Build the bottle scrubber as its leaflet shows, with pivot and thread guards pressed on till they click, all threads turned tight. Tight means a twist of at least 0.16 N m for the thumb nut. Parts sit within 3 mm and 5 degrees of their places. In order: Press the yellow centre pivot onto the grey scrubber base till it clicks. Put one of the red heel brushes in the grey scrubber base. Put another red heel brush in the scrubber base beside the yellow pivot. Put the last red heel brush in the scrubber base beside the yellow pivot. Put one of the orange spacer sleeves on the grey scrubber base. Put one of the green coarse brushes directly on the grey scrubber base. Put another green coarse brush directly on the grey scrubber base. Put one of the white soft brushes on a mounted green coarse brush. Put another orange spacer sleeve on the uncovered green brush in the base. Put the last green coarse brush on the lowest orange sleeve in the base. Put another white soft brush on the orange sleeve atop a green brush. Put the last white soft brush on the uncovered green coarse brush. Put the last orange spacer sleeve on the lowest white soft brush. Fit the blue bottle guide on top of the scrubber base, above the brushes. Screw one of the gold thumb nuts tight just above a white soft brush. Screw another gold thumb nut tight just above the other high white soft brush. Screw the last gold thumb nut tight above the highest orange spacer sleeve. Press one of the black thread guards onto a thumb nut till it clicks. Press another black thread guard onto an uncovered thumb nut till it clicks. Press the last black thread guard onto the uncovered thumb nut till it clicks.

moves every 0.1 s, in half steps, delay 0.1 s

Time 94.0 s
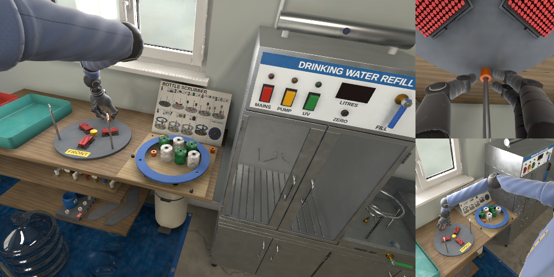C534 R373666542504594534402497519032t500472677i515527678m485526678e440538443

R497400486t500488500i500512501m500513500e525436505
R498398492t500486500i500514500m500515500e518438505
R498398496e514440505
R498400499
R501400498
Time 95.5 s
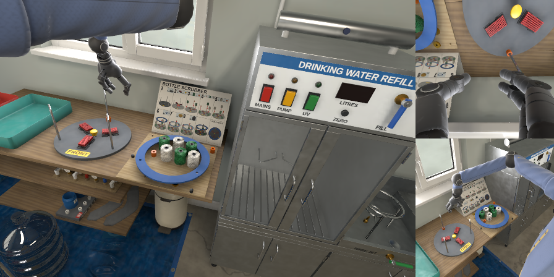C534 R404622523510592538405498530061t500457677i515541678m485542678e479512429

R580542453504510498500e562520458
R580540453501510498500e560516458
R579540455501508498500
R579544455502508497500
R577540453504510498500
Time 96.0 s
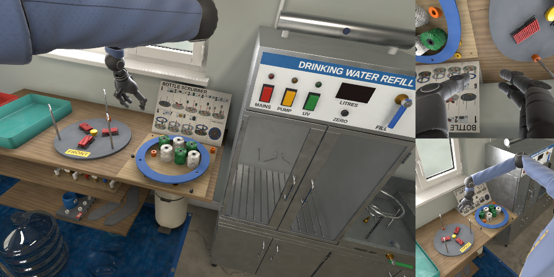C534 R427633511515591539408499539061t500457677i515541678m485542678e496517417

R577540453504510498500e553516451
R579542455504510498500e550510452
R579544455504508498500
R576542455502508497500
R572544457502508497500
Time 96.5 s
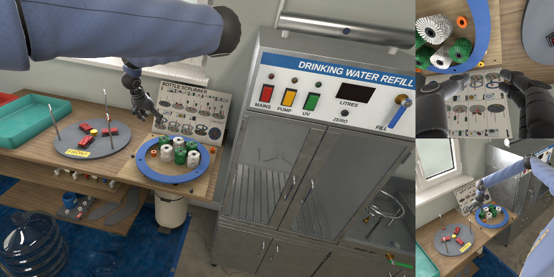C534 R449645499521589541412499547061t500457677i515541678m485542678e510522403

R565544462504508498500
R542538473504506498500
R520528485
R506514494
Re499496502
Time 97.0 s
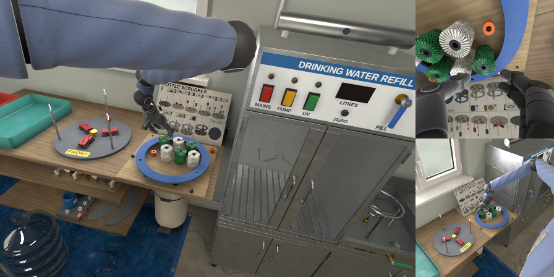C534 R462655492525588541414500551061t500457677i515541678m485542678e515526396

hold
hold
R498512496
R499528494
R499538494
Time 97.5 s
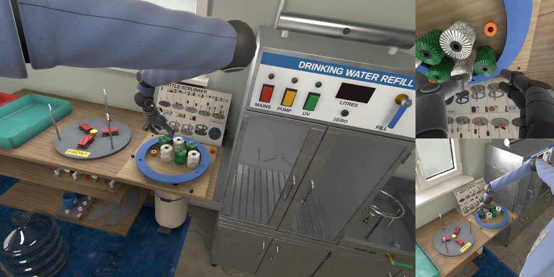C534 R462657491525588541414500551061t500457677i515541678m485542678e515527396

R499540497
R498534499
R497526498
R497512498
hold
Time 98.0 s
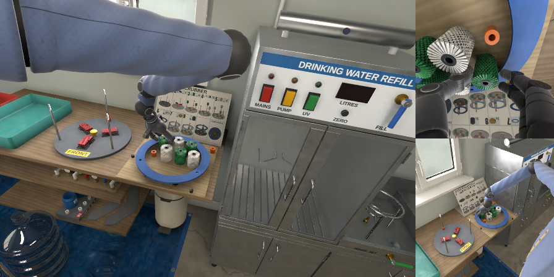C534 R462666491525588541414500552061t500457677i515541678m485542678e513531397

hold
Rt500504500i500496500m500495500
Rt500505500i500495500
Rt500505500m500495500
Rt500506500i500495500m500494500
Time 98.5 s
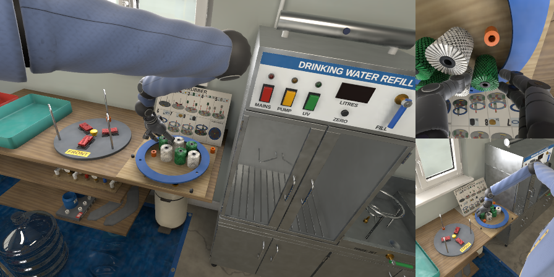C534 R462666491525588541414500551054t500461677i515538678m485538678e513531397

Rt500506500i500495500m500494500
Rt500501500i500495500m500499500
Rt500503499i500498500m500497499
Rt500509498i500495499m500493498
Rt500516496i500491498m500489497
Rt500517495i500489497m500488497
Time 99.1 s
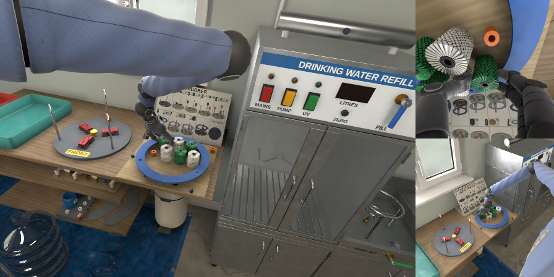C534 R462666491525588541414500551047t500465677i515534678m485535678e513531397

Ri500488497m500487497
hold
Rt500515496
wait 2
R498478499e502486501
R494454501e504474501
R477432509e499466509
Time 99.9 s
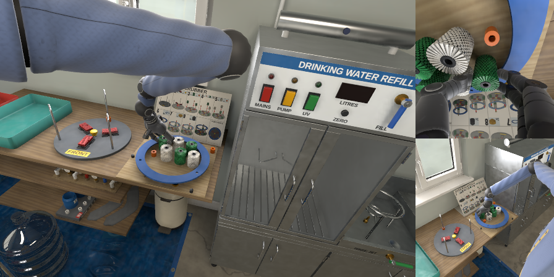C534 R462663491525588541414500551046t500466676i515534678m485535678e514528397

R454424515498498499500
R433432524498494499500
R418446532500494500500
R410458536500494500500e446486558
R408464536498494499500
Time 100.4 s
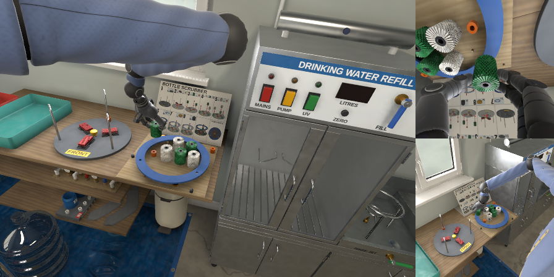C534 R446646498522588542412499548046t500466676i515534678m485535678e506522407

R408466536499494497500
R407470534501494498500
R407470534500494500500e437490554
R407470534500492500500e434488552
R405468530500492500500e436486548
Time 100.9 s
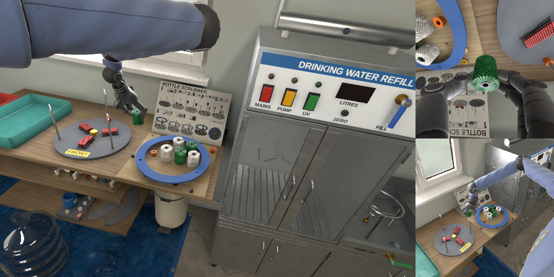C534 R421637508520588543409500542046t500466676i515534678m485535678e488520423

R403468521500494500500e433488546
R402468513500492500500e436490541
R401468503500492500500e438488538
R402468491501494498500e436490537
R402466484503492499500e437482532
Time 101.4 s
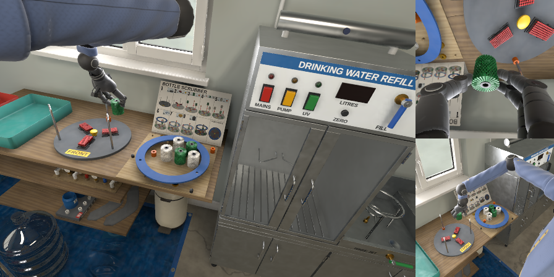C534 R394628513517588544406500535046t500466676i515534678m485535678e470516434

R404470474500492500500e432450536
R405470465500494500500e419430537
R405468462500494500500e418432532
R408472457498492499500e420438525
R410470458498492499500e418438522
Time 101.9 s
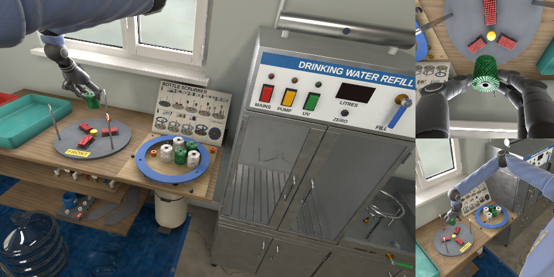C534 R368620505514587546404500529046t500466676i515534678m485535678e449500443

R408470457500494500500e423456518
R408472457500494500500e418452514
R410472458498492499500e410444512
R412474459498494499500e420458508
R418482464499494502500e431478506
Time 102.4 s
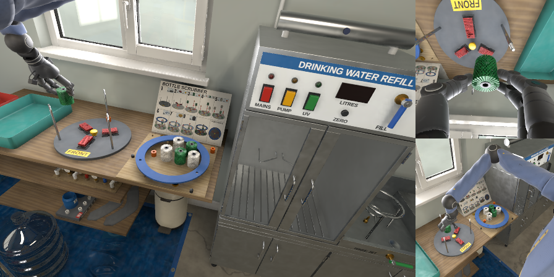C534 R342612493511587547402501522046t500466676i515534678m485535678e425486447

R439494473e443476502
R464502483500498500500e451466498
R484502492e475478498
R496500495e494490498
Re503498499
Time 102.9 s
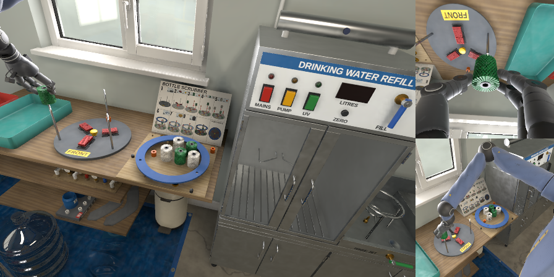C534 R331611488510588547402500520046t500466676i515534678m485535678e414480447

hold
hold
hold
R497502498
R494506498499500502500
R494510498
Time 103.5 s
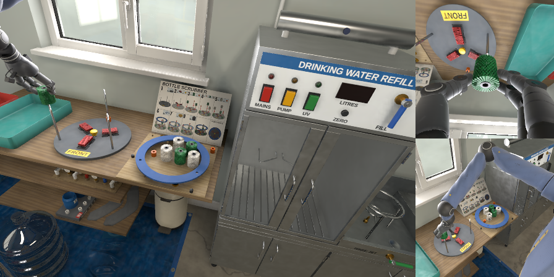C534 R331611488509588547402499520046t500466676i515534678m485535678e415481447

R494510498497500501500
R494510498
R495510497
R498510496
R499510497
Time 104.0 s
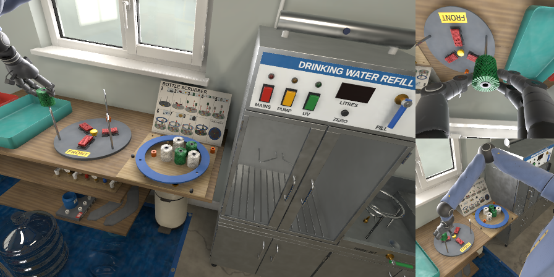C534 R330614488509589546402500520046t500466676i515534678m485535678e414483447

R498510499
R497510498
R498508496
R499508497
R498508499
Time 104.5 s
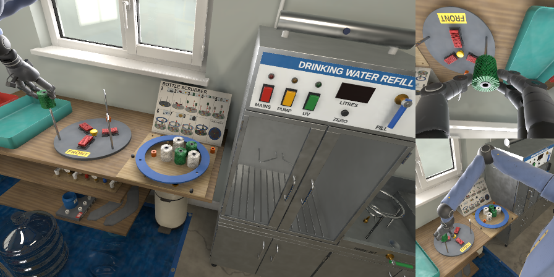C534 R330616488509589546402500520046t500466676i515534678m485535678e414485448

hold
hold
hold
R499518497
R499538497e492524504
R498556496e491536506
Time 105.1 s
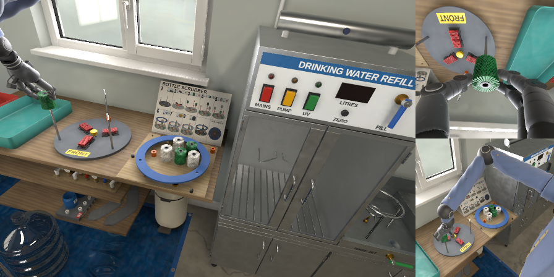C534 R330620488509589546402500520046t500466676i515534678m485535678e413488448

R497564498e491544506
R498570499502500501500e488552507
R498572496e489550505
R498572496
R498572496
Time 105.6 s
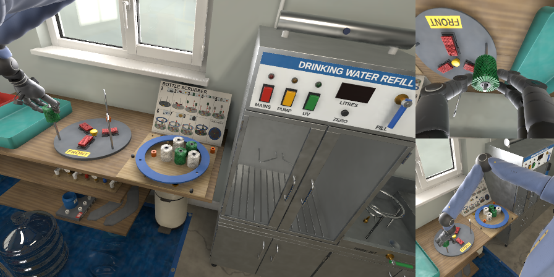C534 R330638489509588546402499520046t500465676i515534678m485535678e410502450

R497570498
R497570498
R498570496e487544501
R498566496e484540499
R497550498
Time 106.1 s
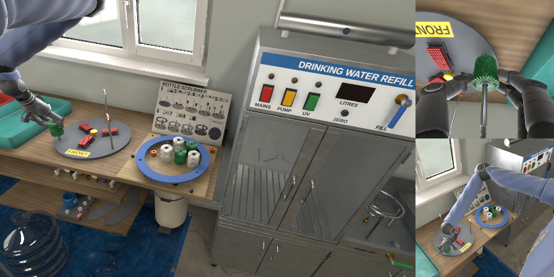C534 R330658489509588546402499520046t500465676i515534678m485535678e407515450

R498536496t500512497i500491498m500490498
R498514496t500504499i500497499m500497499
R498504496t500499500i500501500m500501500
Rt500498500i500502500m500502500
Rt500497500i500504500m500503500
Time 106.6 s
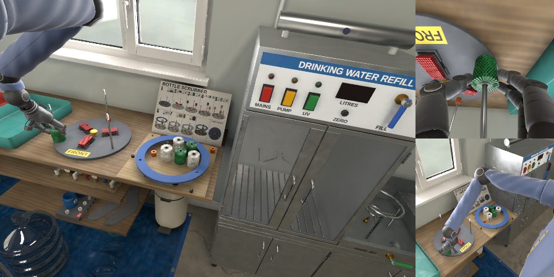C534 R330664488509588546402499520050t500463677i515535678m485536678e406519450

Rt500496500i500505500m500504500
Rt500493500i500507500m500507500
Rm500505500
hold
Rt500499500
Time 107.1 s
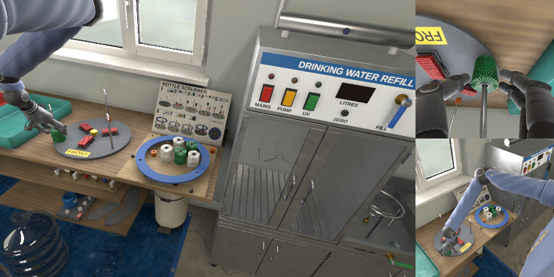C534 R330664488508588546402499520064t500456677i515542678m485542678e406519450

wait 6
R498482489
R496458481t500501500m500499500
R495432475t500504500i500498500m500497500e503448502
R498418467t500501500i500500501m500499500e505436503
R520438449498508499500i500499500e513456502
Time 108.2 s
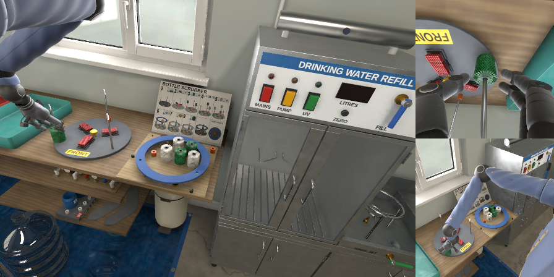C534 R329653484508588546402499519061t500457677i515542678m485541678e408509450

R548470433498516499500e522480500
R562490426501518498500e519492501
R564500423501520498500
R565508421499520497500
R569508423499520497500
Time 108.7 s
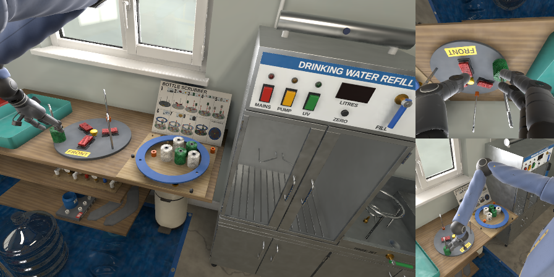C534 R343647465514588545406498533062t500457677i515541678m485541678e415507450

R576508431499522497500e513498499
R583508442499524497500e496466499
R592506456499524497500e511464498
R598506470499522497500e542484495
R601506486498522499500e569492491
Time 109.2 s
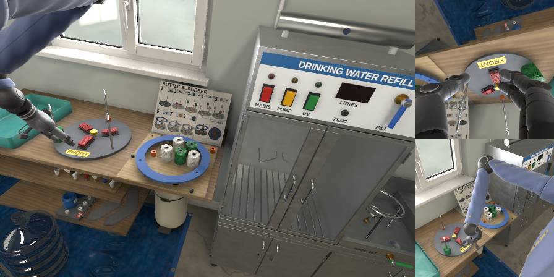C534 R366648449523588541414498551062t500457677i515541678m485541678e421502449

R602504499498522499500e583498488
R600504510499522497500e585496485
R598506513499520497500e588498480
R591504516498518499500e600508474
R588500516498516499500
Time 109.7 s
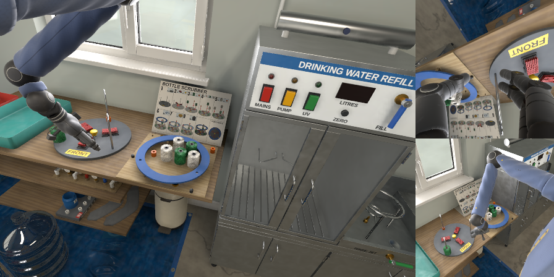C534 R395650451531588535426499567062t500457677i515541678m485541678e446502444

R591500518501518498500
R594504518501518498500
R596502519501518498500e578494466
R597502520500520500500e579488462
R596502519500520500500e575492461
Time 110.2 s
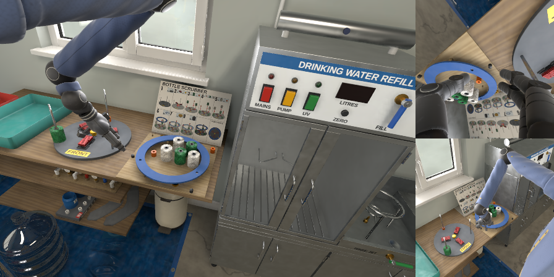C534 R422650456537588529439500579062t500457677i515541678m485541678e470500434

R599502518501518498500e574496458
R597502520501518498500e579502452
R597504520500518500500e586522445
R597502517500520500500e591538436
R599502518501520498500e574528444
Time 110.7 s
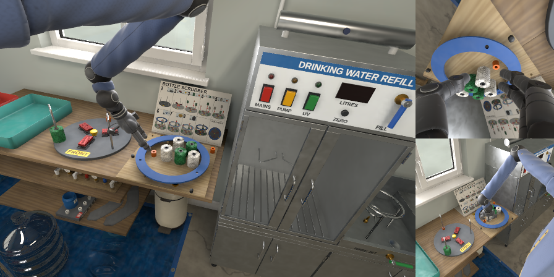C534 R450651462542588521454500589062t500457677i515541678m485541678e493504420

R599502518501518498500e554506457
R596504519501518498500e543498461
R593508520501518498500
R587512518503516499500e549532453
R566514513503512499500e540536462
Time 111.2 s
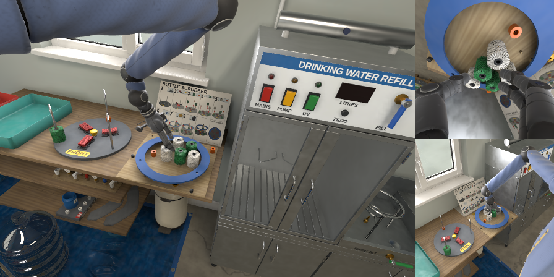C534 R477652468546588513471501596062t500457677i515541678m485541678e506508408

R540516505501508498500
R515512503
hold
hold
hold
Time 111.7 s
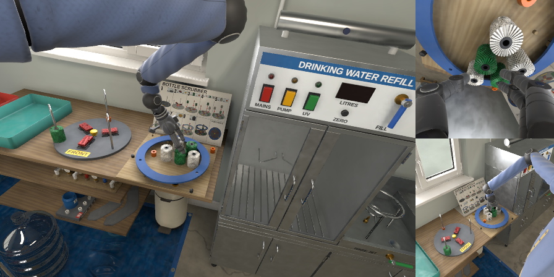C534 R485655469547588511476500597062t500457677i515541678m485541678e508511406

hold
hold
R497498498
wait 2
R495514497
R491530496
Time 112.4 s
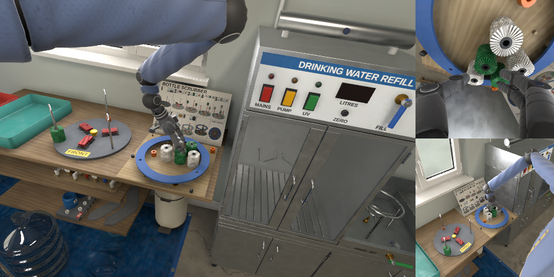C534 R485655469547588512476500597062t500457677i515541678m485541678e507511406

R492540497
R497542498e497538501
R497536498e504540493
R498526496e506532492
R498512499
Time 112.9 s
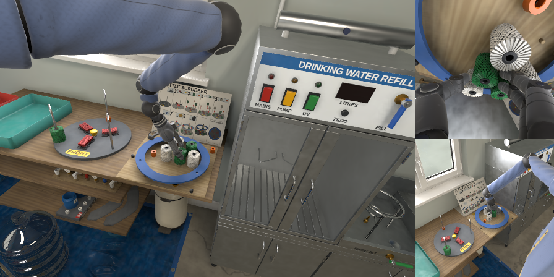C534 R484666469547588511476500597062t500457677i515541678m485541678e506520407

hold
hold
Rt500504500i500496500m500496500
Rt500505500i500495500m500495500
Rt500505500m500495500
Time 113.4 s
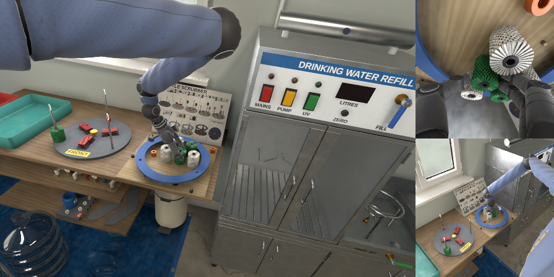C534 R484667469547588512476500597057t500460677i515538678m485539678e506521407

Rt500505500i500495500m500495500
Rt500505500i500495500m500495500
Rt500505500i500495500m500495500
Rt500501500i500500501m500499500
Rt500506498i500497499m500495498
Rt500512497i500492498m500491498
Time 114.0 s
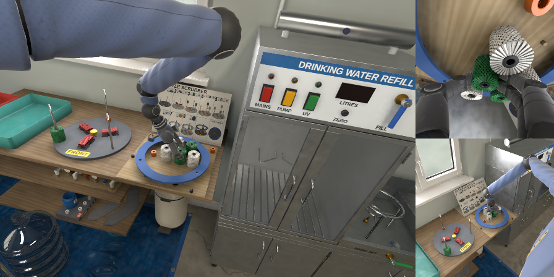C534 R484667469547588512476500597049t500463677i515534678m485535678e506521407

Rt500516496i500488497m500488497
hold
Rt500515496m500487497
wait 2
R498478496
R498452499
R498424499
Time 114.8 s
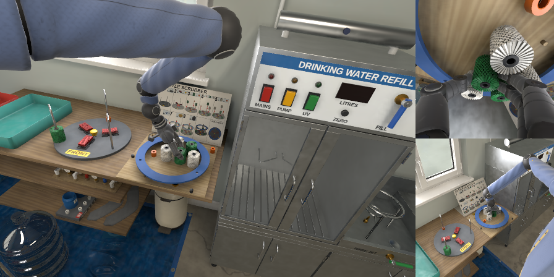C534 R484663469547588512476500597047t500465676i515533678m485535678e508518405

R496404499e521448483
R488398499500498500500e516442487
R477400501498492499500e508448491
R459408504498486499500e501456498
R443418505498480499500e495456504
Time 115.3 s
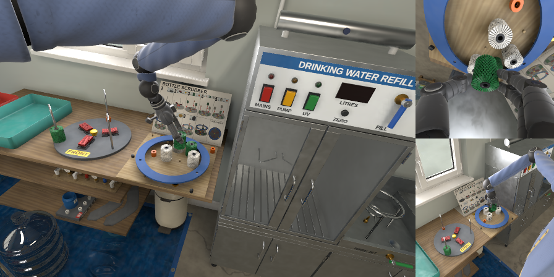C534 R480637469546588515471499596047t500465676i515533678m485535678e512504401

R427432508498472499500e477434520
R412448508498468499500e464440531
R407458509498466499500e469466528
R407470509500464500500e469480528
R405478508500464500500
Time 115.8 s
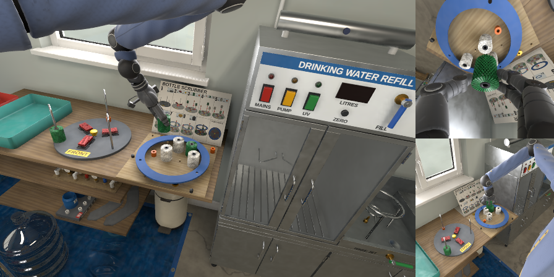C534 R458622472540588527445500583047t500465676i515533678m485535678e505492408

R402478509499464502500
R404478510499464502500e472488524
R404480510500464500500e472486524
R404478510500464500500e473490523
R405478508500464500500e474490521
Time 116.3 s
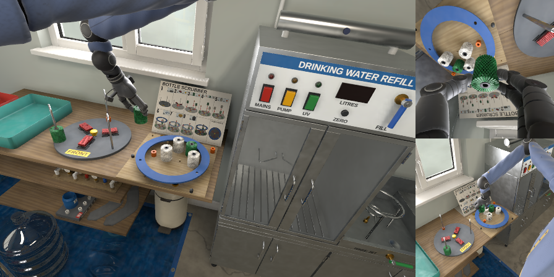C534 R432616476529588538419501559047t500465676i515533678m485535678e495489416

R404478510501462503500e476490518
R405480508501462503500e477492516
R410482509502464501500e477494516
R417488509500468500500
R439498505499478502500
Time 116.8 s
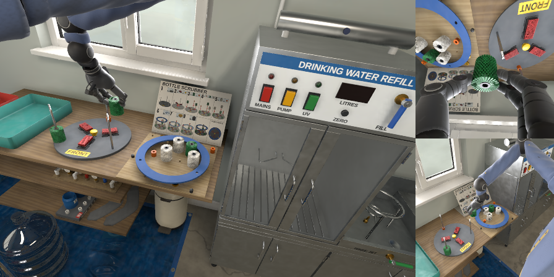C534 R406610479514588546404501528047t500465676i515533678m485535678e486486422

R464504503501486503500e507526500
R483504500e512524496
R497502498
hold
hold
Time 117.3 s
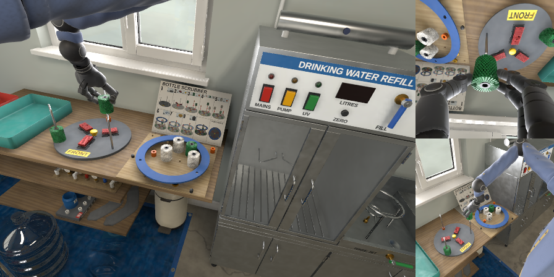C534 R399611480509588547402500519047t500465676i515533678m485535678e487489423

hold
R498506496
R498510496
R498510496
R498510496
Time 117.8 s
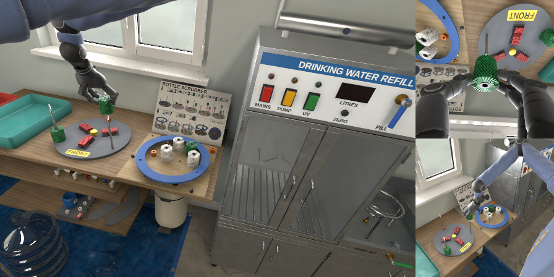C534 R399612480509588547402500519047t500465676i515533678m485535678e487491423

R498510496
R498510496
R498508496
R497508498
R498508499
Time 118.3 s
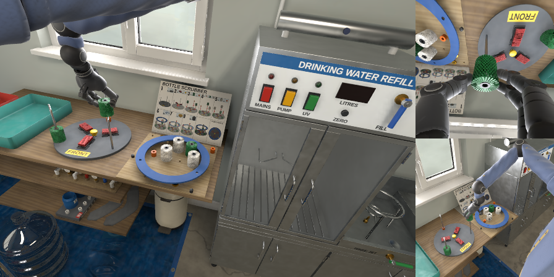C534 R399615480509588547402500519047t500465676i515533678m485535678e486492423

R498510499
R498508499
R497506498
hold
hold
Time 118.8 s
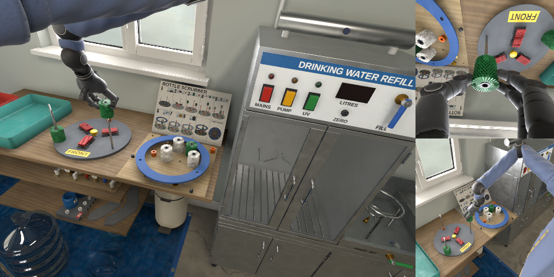C534 R399617480509588547402500519047t500465676i515533678m485535678e486494423

hold
R499518497
R498538496
R498556496e497530505
R497566498
R497570498
